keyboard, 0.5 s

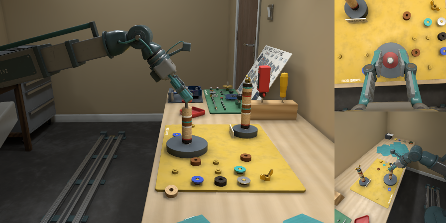R 56 232 891, 60 80 -5, -7 -1 -100, 29. Base. Camera 424, -1 30 95, 100 3 0

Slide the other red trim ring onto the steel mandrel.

> f10 i1 z13
